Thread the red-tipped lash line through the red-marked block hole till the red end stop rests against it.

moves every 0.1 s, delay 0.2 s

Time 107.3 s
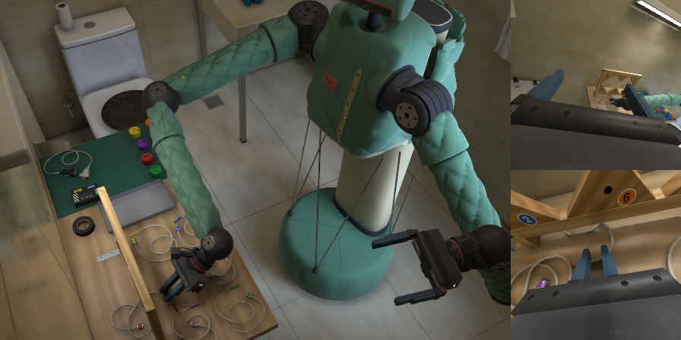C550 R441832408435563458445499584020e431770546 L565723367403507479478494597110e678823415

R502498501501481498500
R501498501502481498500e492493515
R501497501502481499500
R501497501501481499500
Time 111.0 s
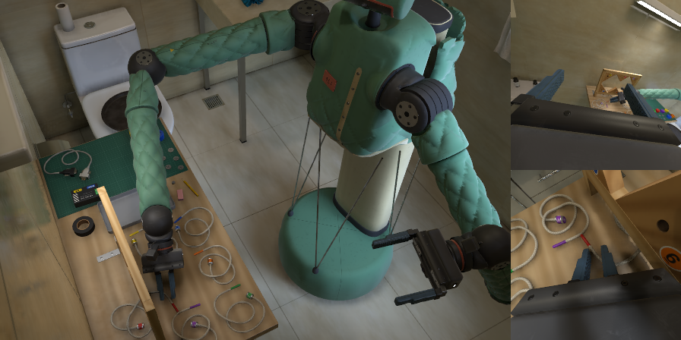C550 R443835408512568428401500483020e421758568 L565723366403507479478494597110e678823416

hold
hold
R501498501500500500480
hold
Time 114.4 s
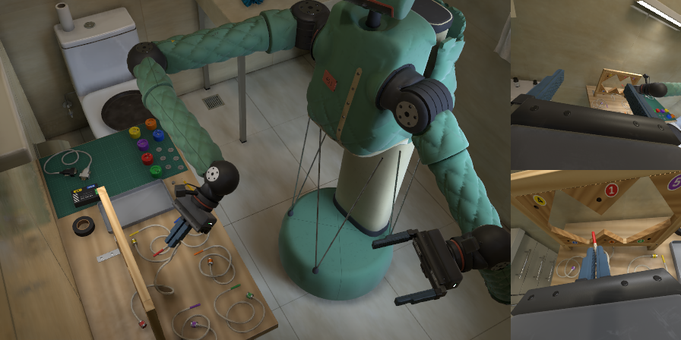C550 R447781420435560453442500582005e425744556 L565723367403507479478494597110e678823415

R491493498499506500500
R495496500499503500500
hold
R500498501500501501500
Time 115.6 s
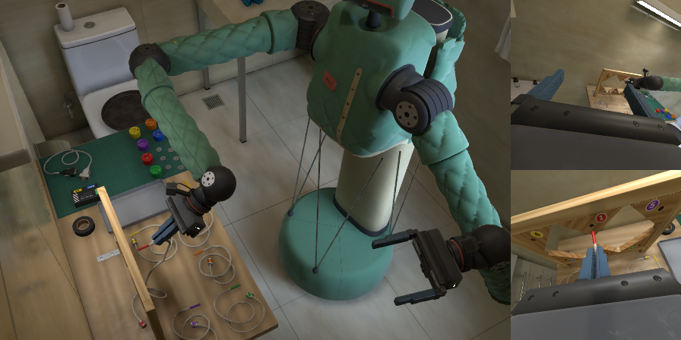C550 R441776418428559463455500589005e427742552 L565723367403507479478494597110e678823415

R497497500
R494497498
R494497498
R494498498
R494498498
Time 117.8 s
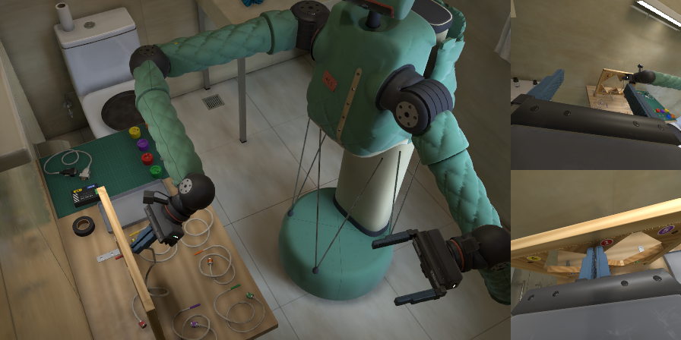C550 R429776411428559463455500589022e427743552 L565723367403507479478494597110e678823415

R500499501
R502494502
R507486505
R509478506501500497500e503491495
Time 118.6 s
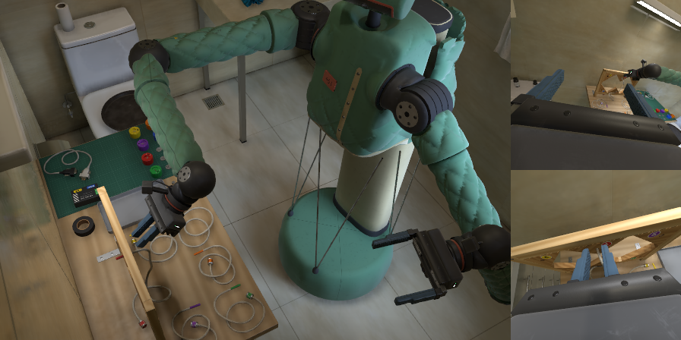C550 R432765413435568467455500589022e428737551 L565723367403507479478494597110e678823415

R490479496508500484500
R484484494508500483500
R480491492508500483500
R478498491508500484500
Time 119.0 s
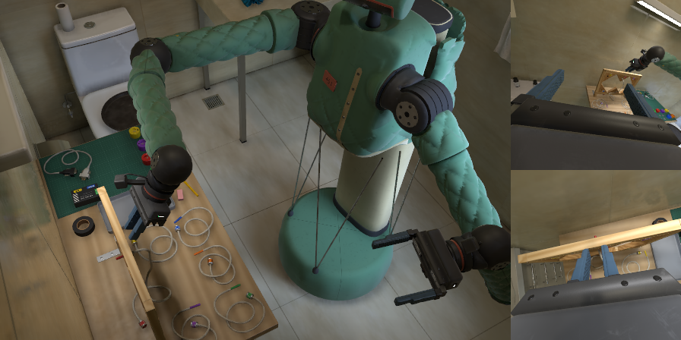C550 R428756411454586477455500589022e431734546 L565723366403507479478494597110e678823415

R478503491507500485500
R482509493507500484500
R489518496508500484500
R496524500508500485500
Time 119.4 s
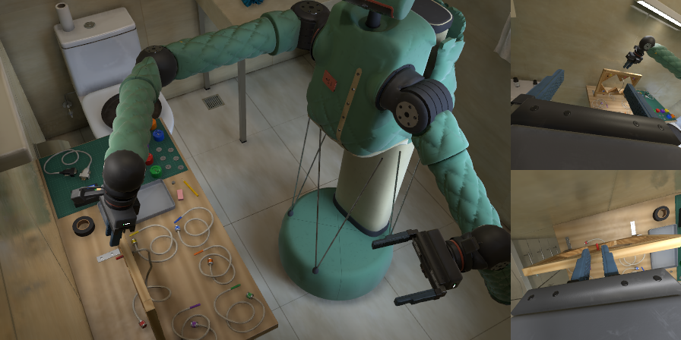C550 R419758406478597488455501589022e437735536 L565723366403507479478494597110e678823415

R503526503507500486500
R505526504505500489500
R504525504503500494500
R504521504
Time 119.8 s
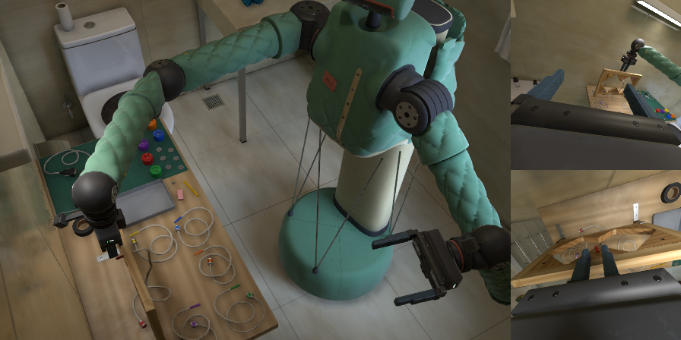C550 R418770406498600499455500589022e441741530 L565723366403507479478494597110e678823415

R503516504
R502509503
R501504502
hold
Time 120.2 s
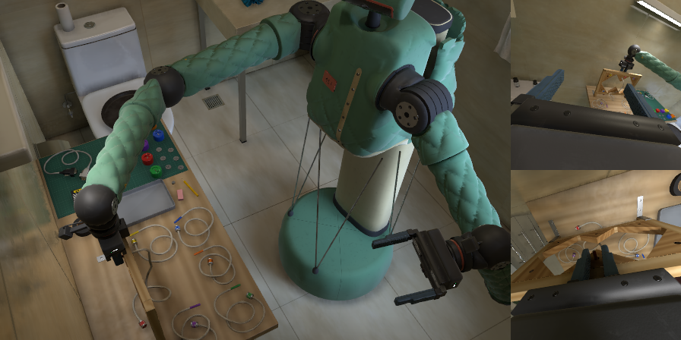C550 R420778406500600500455500589022e440746531 L565723367403507479478494597110e678823415

hold
hold
R500499502
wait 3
R501498502500500500478
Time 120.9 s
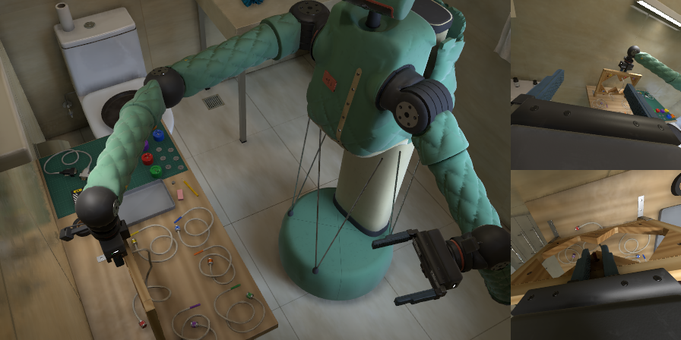C550 R420779406500600500455500589022e440746531 L565723367403507479478494597110e678823415

hold
hold
hold
hold
hold
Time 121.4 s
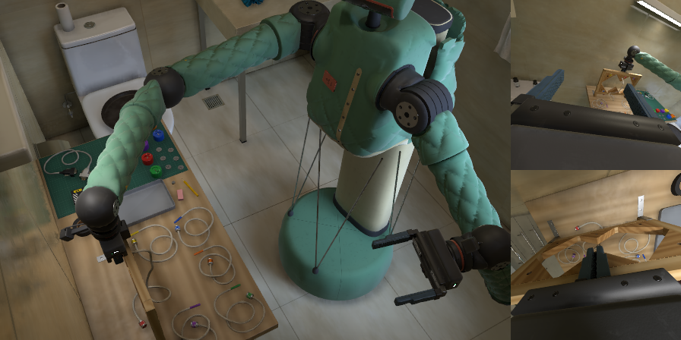C550 R420779406500600500455500589005e440746530 L565723367403507479478494597110e678823415

R498498500499500502500
R493497498497500505500
R486495498495500509500
R478493499494501513500
R475490506494504515500
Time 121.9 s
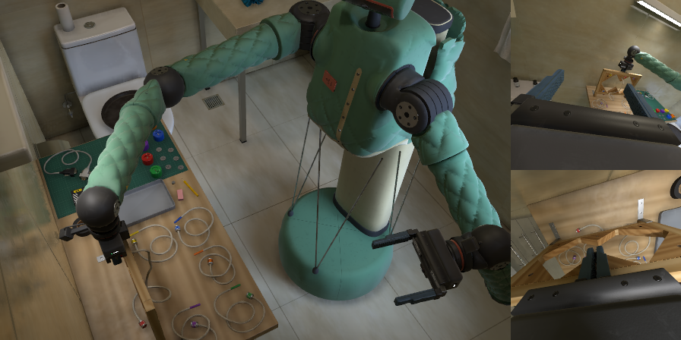C550 R417779405495600497455500589005e439745532 L565723367403507479478494597110e678823415

R475487518495508515500
R476485527495510515500
R477484530496510515500
R478484530497510515500
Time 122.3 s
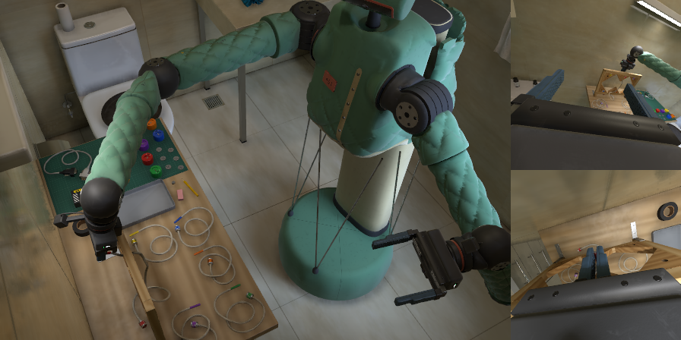C550 R406775409473596491463498593005e432741542 L565723366403507479478494597110e678823415

R478485530497511515500
R478485530496511515500
R478484532496511515500
R479485533497510515500
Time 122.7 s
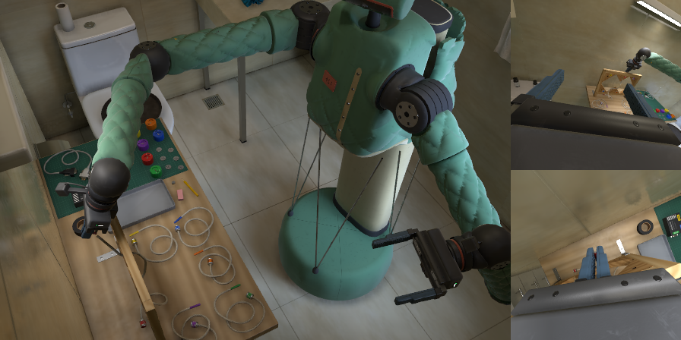C550 R397768422450586491479497598005e426737555 L565723367403507479478494597110e678823415

R480486534497510515500
R481486536498508512500
R480486540501504507500
R479487545504502503500
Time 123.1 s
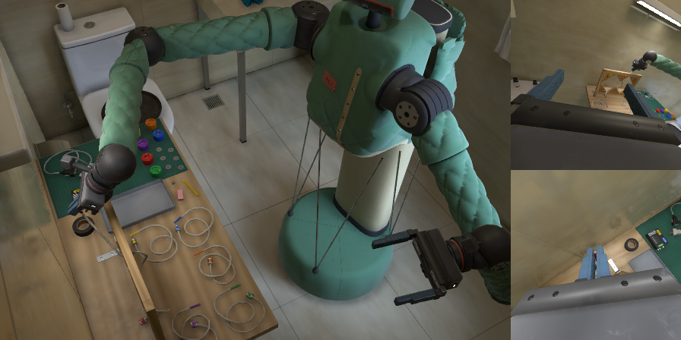C550 R388763436431573496494500600005e422733567 L565723367403507479478494597110e678823415

R480490546504501502500
R480490547504500502500
R481490548504500502500
R481489549505500501500
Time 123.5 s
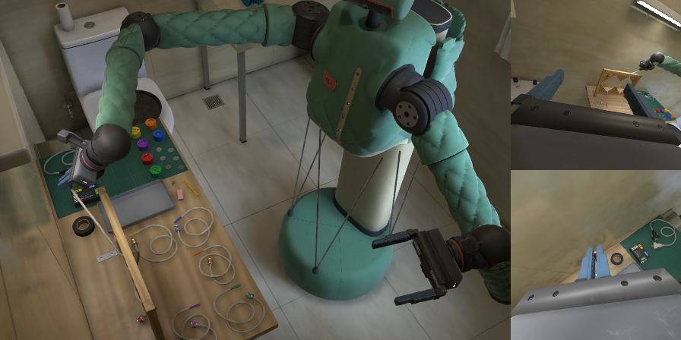C550 R379758454427568500497496600005e417731583 L565723367403507479478494597110e678823415

R481490548505500501500
R481490548504500502500
R481491548504500502500
R481490548504501502500e500495531
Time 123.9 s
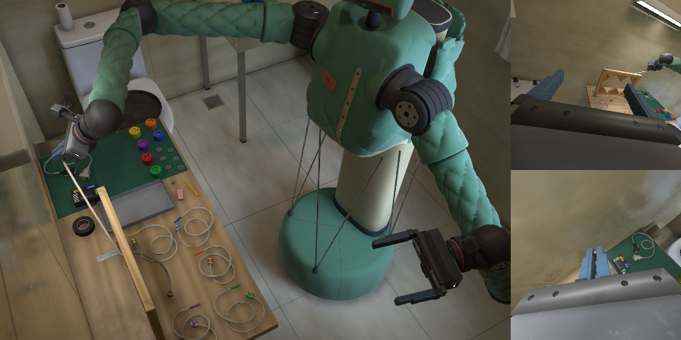C550 R370754474426567504496490599005e415730601 L565723367403507479478494597110e678823415

R481490548504501502500
R481490547505500502500
R481490548505500502500
R481491548504500502500
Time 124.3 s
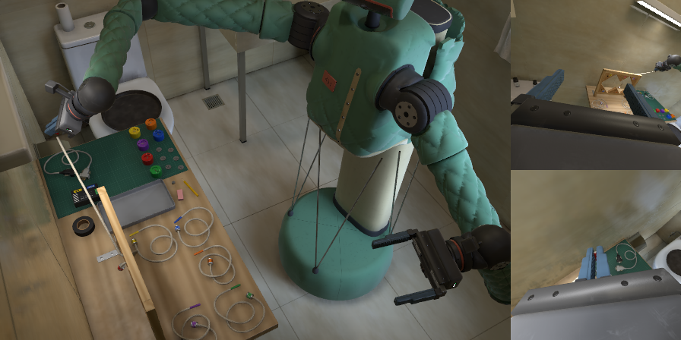C550 R362751494424564508498485599005e415728618 L565723367403507479478494597110e678823415

R482491546504500502500
R484492540504500502500
R488494529e502499514
R493496517e501498506
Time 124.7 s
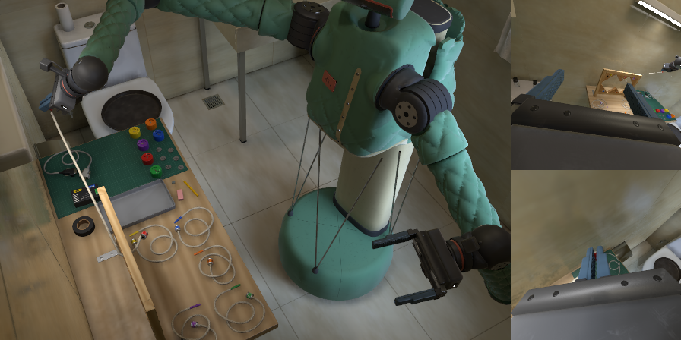C550 R354747513422561512498479598005e417728633 L565723367403507479478494597110e678823415

R498498507501500500500
hold
hold
hold
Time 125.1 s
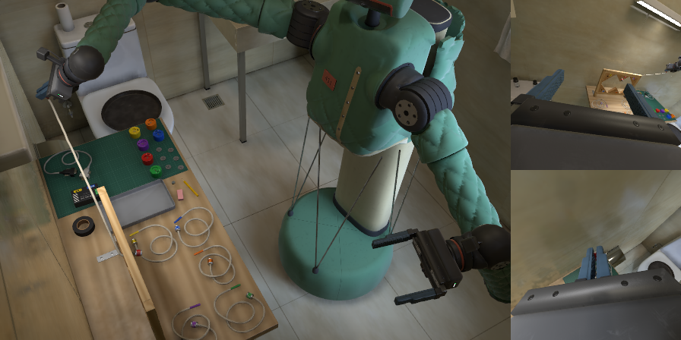C550 R352746519421561513498477597005e417728636 L565723367403507479478494597110e678824415

hold
hold
R500498502
hold
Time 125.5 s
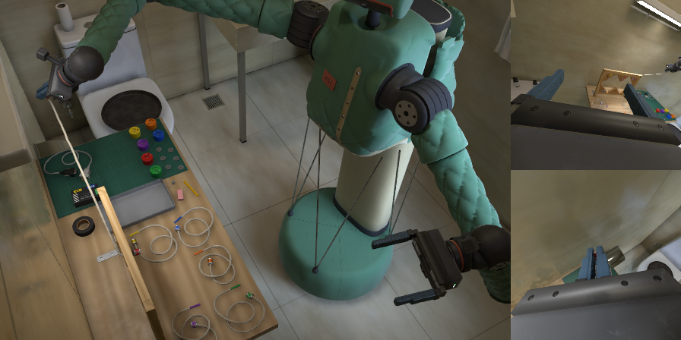C550 R352746519422561513498477597005e417728637 L565723367403507479478494597110e678823415

hold
L500498502
hold
hold
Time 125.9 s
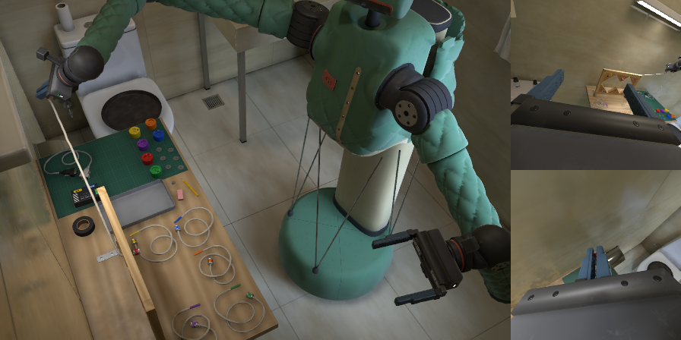C550 R352746519422561513498477597005e417728636 L565723367403507479478494597110e678823415

R501499502
hold
hold
hold
hold
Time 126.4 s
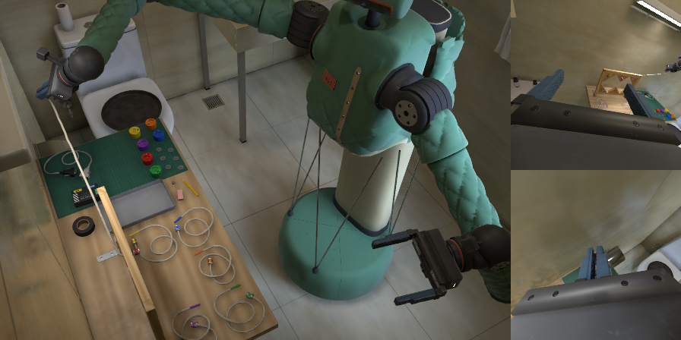C550 R352746519422561513498477597005e417728636 L565723367403507479478494597110e678823415

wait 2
R499498503
R498498505
R497498507
R497498507
R498497506
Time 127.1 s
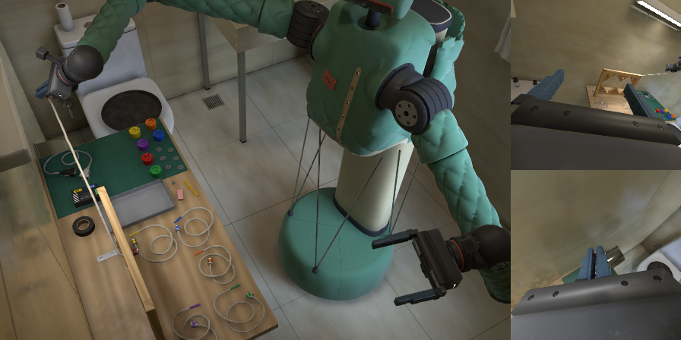C550 R351746520422561513498477597005e418728637 L565723367403507479478494597110e678823415

R498497506
R498498506
R497498507
R497498507
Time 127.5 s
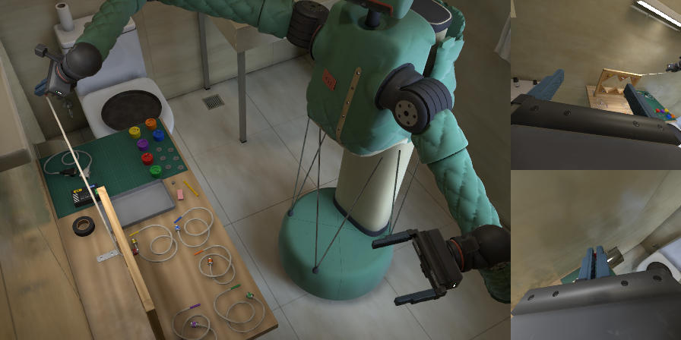C550 R350745522422561513498477597005e418728639 L565723367403507479478494597110e678823415

R497497507
R497497507
R501499500
hold
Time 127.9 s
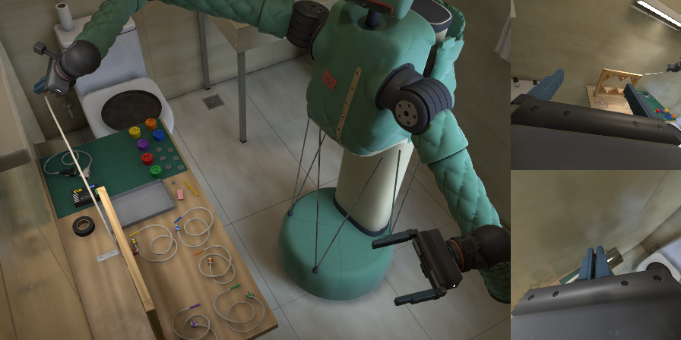C550 R349745524422561513498477597005e418728640 L565723367403507479478494597110e678823415

hold
R499499503
hold
hold
hold
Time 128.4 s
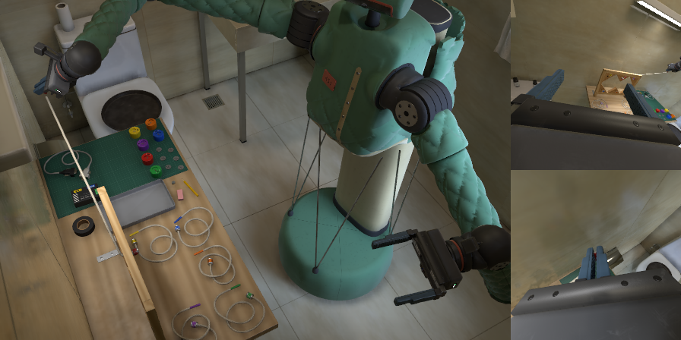C550 R350745523422561513498477597005e418728640 L565723367403507479478494597110e678823415

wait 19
R502506496500498500500
R505514487499497500500
R509524478499495499500
R512531470498494498500
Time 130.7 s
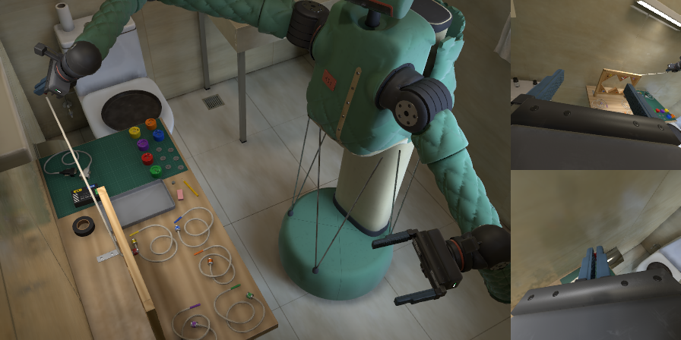C550 R350747521422561511496478597005e417730638 L565723367403507479478494597110e678823415

R514536465497493498500
R515536464497492498500e494515475
R515535465497492497500e495513476
R516537465497492497500e495517474
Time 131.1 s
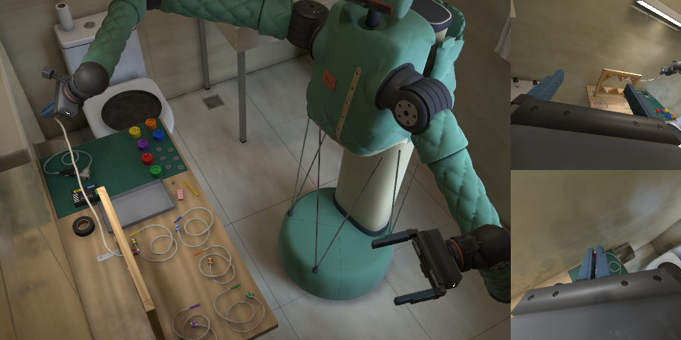C550 R356762507423563502487481597005e415735631 L565723366403507479478494597110e678823415

R515536465497492498500e496517475
R514536465497492498500
R514535465497493497500
R515537466497493497500
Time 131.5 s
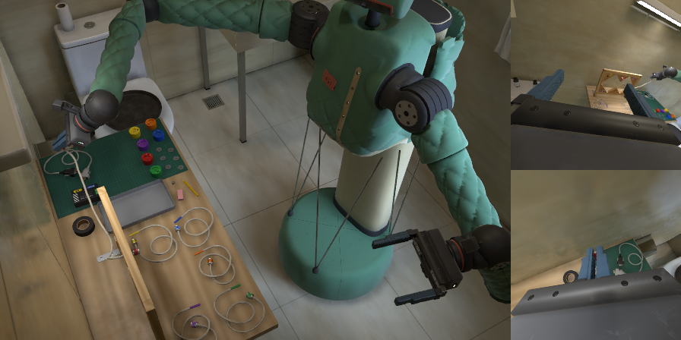C550 R362778491426566491475485596005e414742621 L565724367403507479478494597110e678824415

R514538468497492498500
R513537472497493498500e499519478
R512538475497493498500
R511537477497493498500
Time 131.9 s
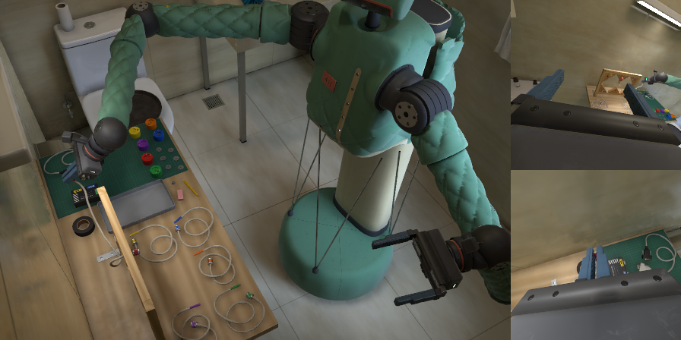C550 R368795476430569480464490593005e413750612 L565723366403507479478494597110e678823415

R511540478497493497500
R510538481497494498500e502523483
R509538483497494498500e502520484
R508537486497494498500
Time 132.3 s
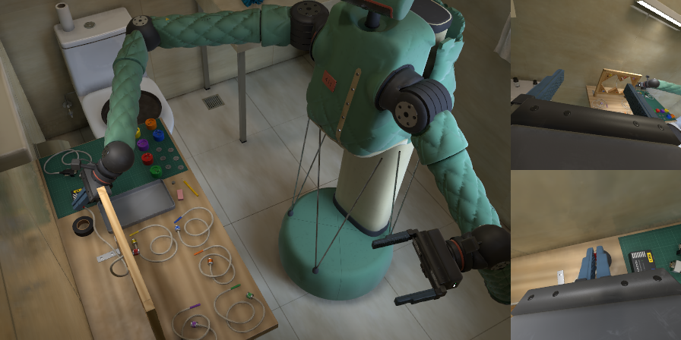C550 R373813465435570471455495589005e414759606 L565723367403507479478494597110e678823415

R506529491498495499500
R504516494499497499500
R502508498
R501501500499499500500
